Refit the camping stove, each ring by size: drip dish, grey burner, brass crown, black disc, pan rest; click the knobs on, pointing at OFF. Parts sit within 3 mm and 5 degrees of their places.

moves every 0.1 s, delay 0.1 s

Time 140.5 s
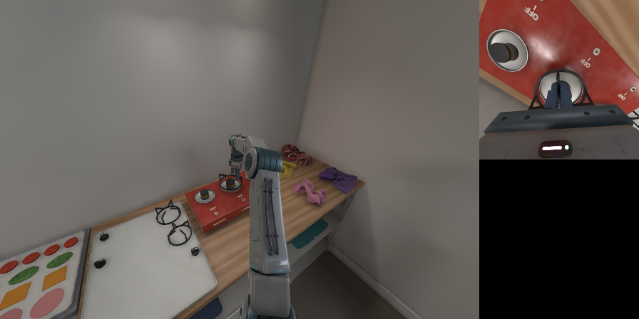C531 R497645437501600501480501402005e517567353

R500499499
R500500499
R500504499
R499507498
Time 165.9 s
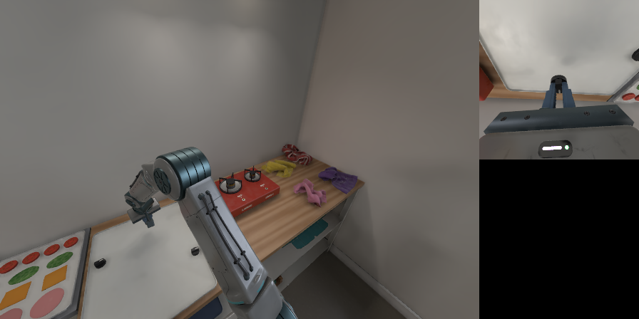C531 R395656375473592528429500430011e470549320

R556493510499504499500
R557493510500505499500
R556493510500505500500
R557494510500504500500
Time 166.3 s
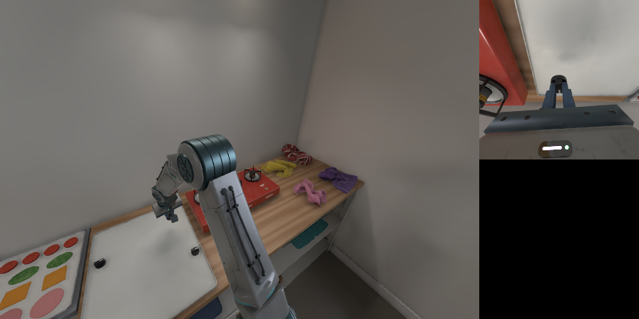C531 R419653379475592530424500435011e484542317

R557495511500504500500
R557495510500504500500
R557496510500504500500
R556498510499505499500
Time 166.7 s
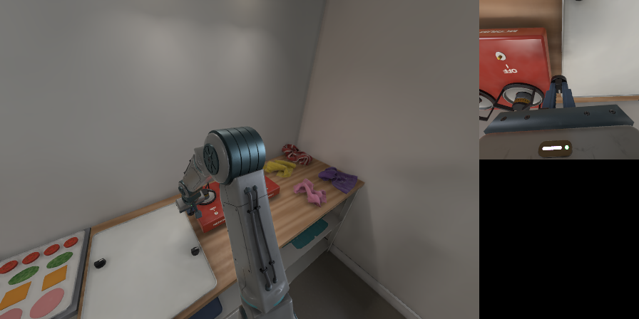C531 R443651383477592531420500440011e498536315

R550500509499504499500
R542502508500503500500
R531504505
R520505504
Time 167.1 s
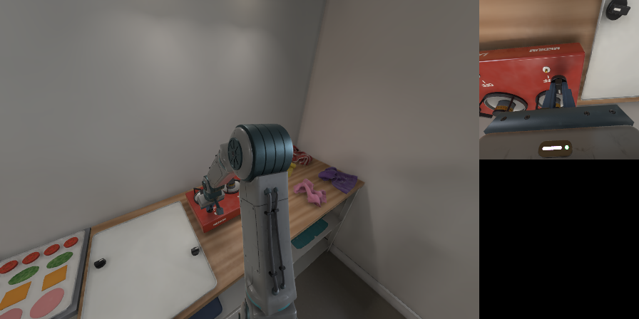C531 R465651387479592532417500444011e509535314

R509504502
hold
hold
hold
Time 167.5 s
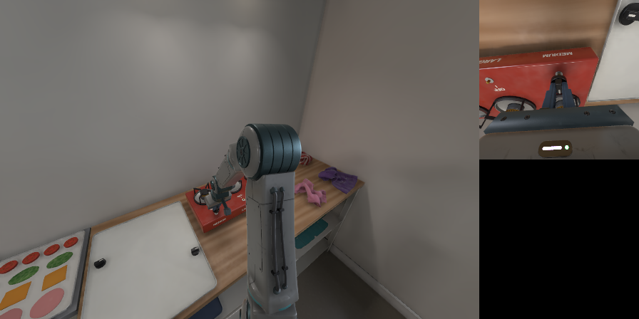C531 R470652388479592532417500445011e511535315

R500503500
R500507499
R500508499
R500507500
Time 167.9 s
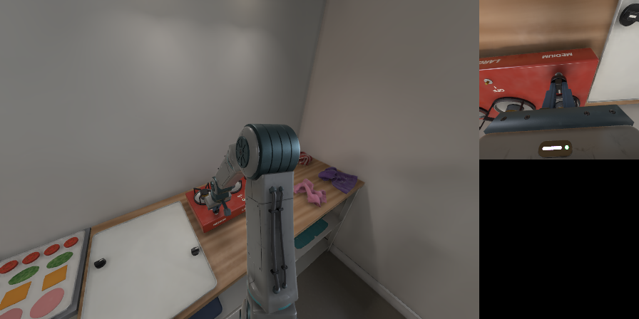C531 R470654387479592532417500444011e511535316

R500506500
R500506500
R500504500
hold
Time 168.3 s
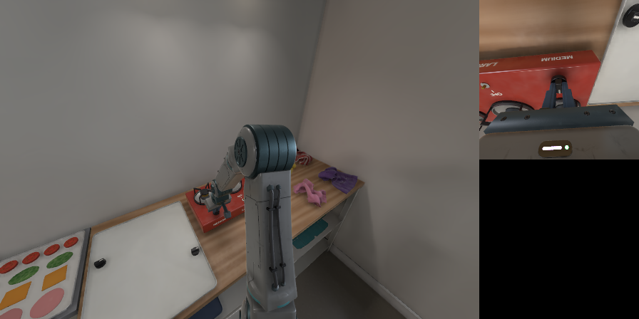C531 R470656387479592533417500445011e510536317

hold
R500503500
R500506500
R500509500
R500512500
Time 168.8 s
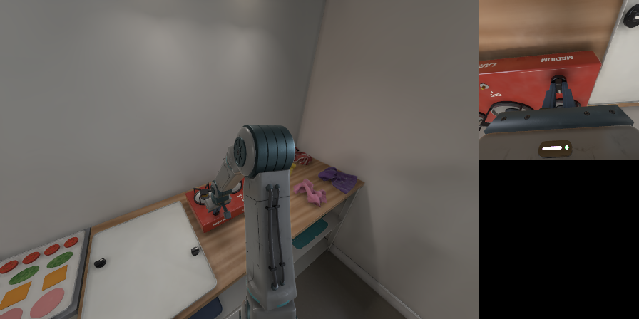C531 R469657388479592533417500445011e510536318

R500515500
R500516500
R500517500
R500518500
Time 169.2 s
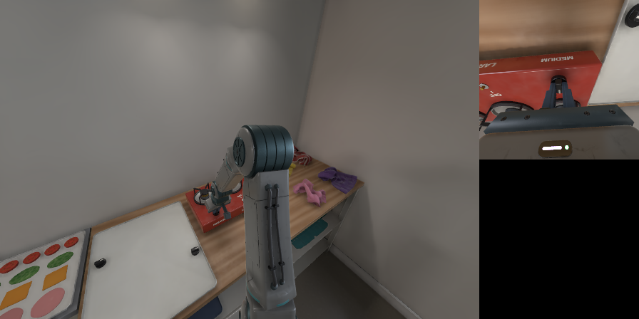C531 R469657388478592534417501445011e509537319

hold
hold
R500513500
R500508500
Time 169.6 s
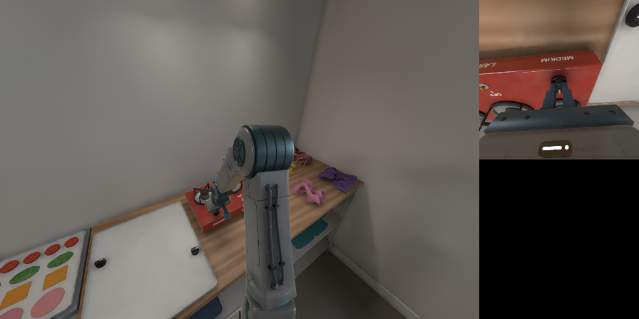C531 R469657388478591534417501445011e509537319

R500504500
R500501500
R500499500
R500498500
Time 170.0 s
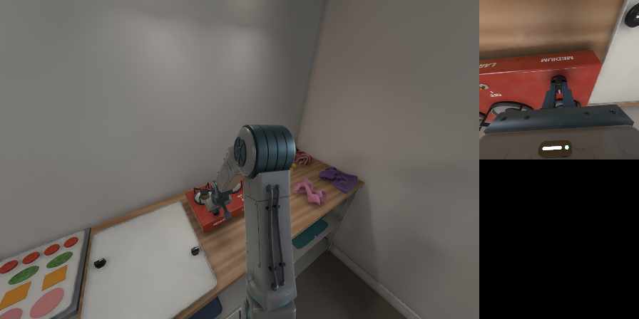C531 R470657388478592533417501445011e510536318

hold
hold
R500500500500500500500
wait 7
R500500500500500500513
hold
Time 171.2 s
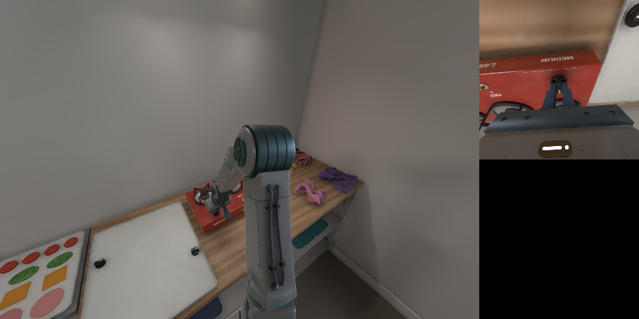C531 R470657387478592533417500445011e510536318

hold
hold
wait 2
R499492499499500499500
R495484497498501499500
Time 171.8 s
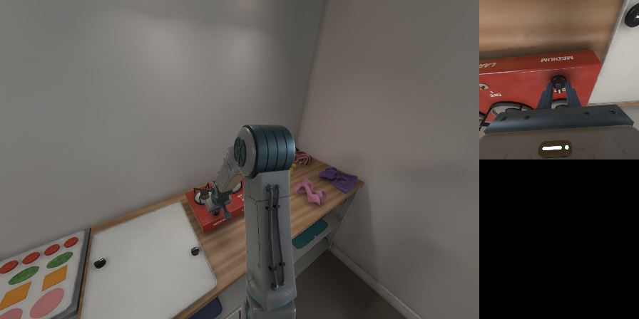C531 R470657387478592533417500445024e510536317

R481484491498505499500
R467490485498510499500
R458496481497515498500
R458499481496517498500
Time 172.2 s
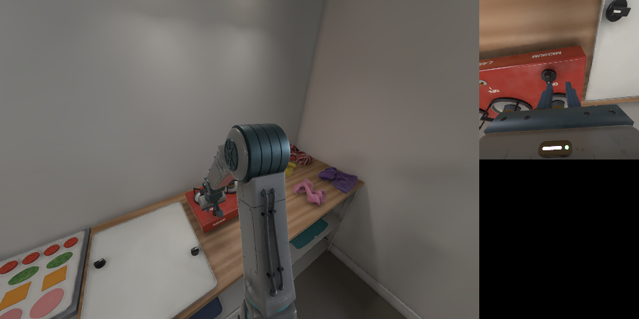C531 R462652384482593532413500451024e504534312

R458501481496518498500
R457502480496519498504
R456502479496519499500
R456502479495519500500
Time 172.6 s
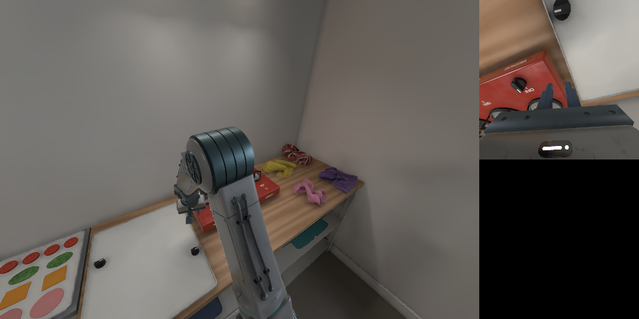C531 R444652376493595530403501475027e488536308

R457504479495519500500
R456504479495518500500
R456504479495518500500
R456504479495518501500
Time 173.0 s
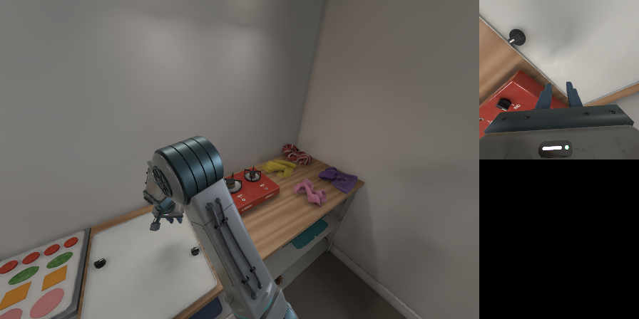C531 R426653367501597524400500502028e476540307

R456505479495518501500
R455505479496519502500
R455506480496519502500
R456506480495518502500
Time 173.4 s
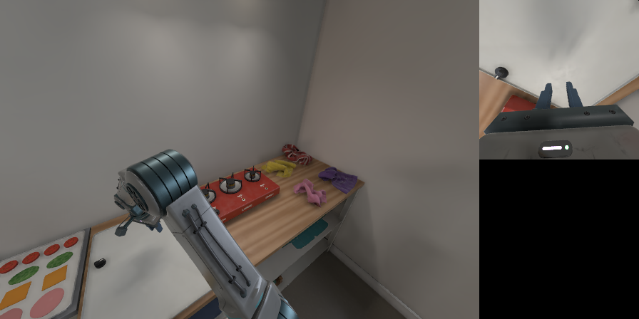C531 R407655358505598517404500529028e463547306

R456506479495518502500
R455506479496518503500e476522501
R455507479496518503500
R456508480496518504500
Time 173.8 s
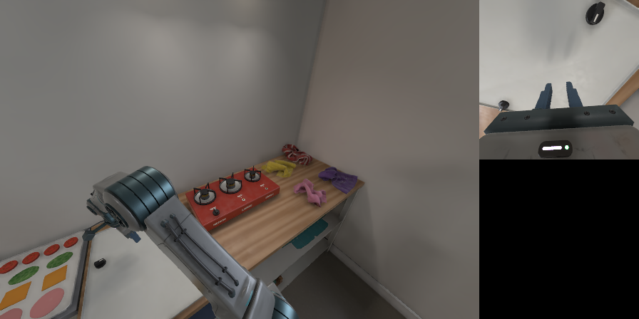C531 R388657350505599509415500553028e451556306

R455508480497518504500
R456508480497518504500
R460510482497516503500
R465510485498513503500
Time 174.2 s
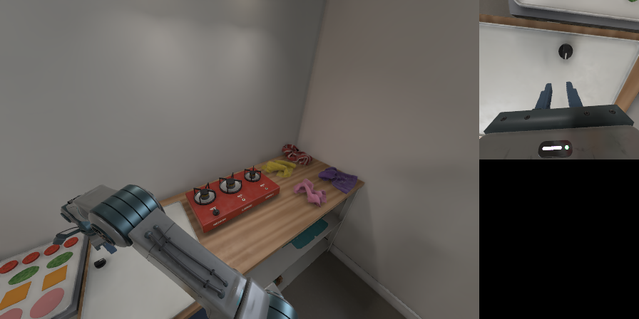C531 R369661341502600503433499574028e441568304

R474509489499508502500
R483507492
R492505497500501501500
hold
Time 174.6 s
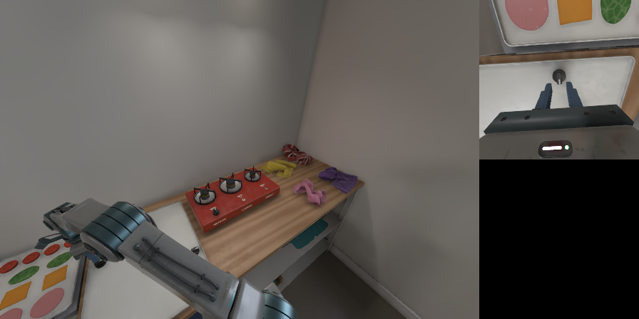C531 R358665336500600500443500582028e434577303

hold
hold
R501505500
R501511499500499500500
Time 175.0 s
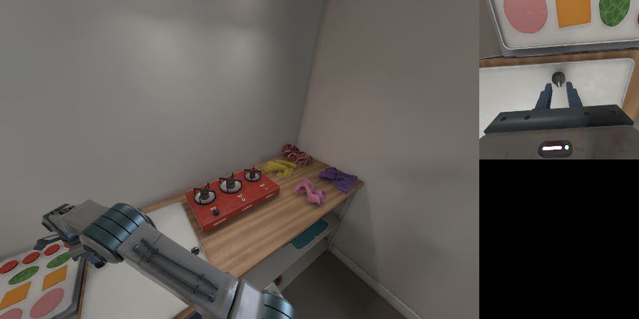C531 R357665336499600500443499582028e434578303

R500516499
R499516500
R500513500
R501509500
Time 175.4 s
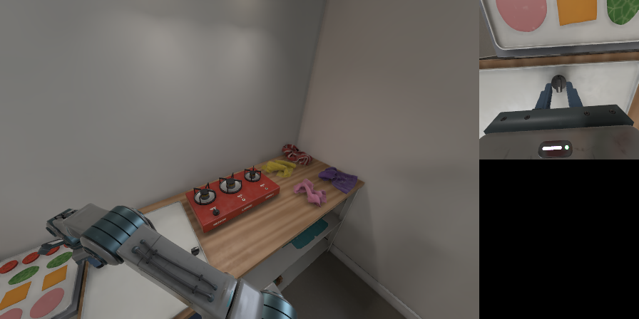C531 R357671336499600500442499582028e433580303

R500506500
R500505500
hold
hold
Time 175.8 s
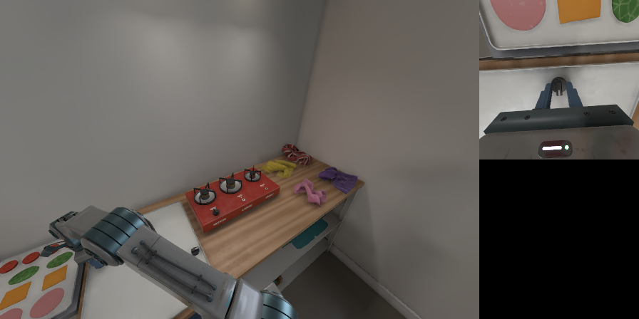C531 R357674336499600500442499582028e432581303

R500499500500500500472
hold
hold
hold
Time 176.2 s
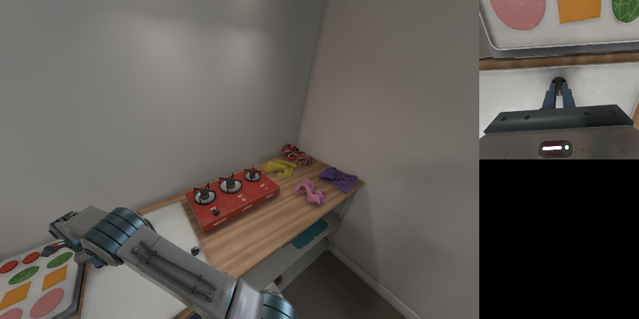C531 R357674336499600500442499582011e432582303

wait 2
R502492501
R507484503500499500500
R520479510500496500500
R535481518500493500500
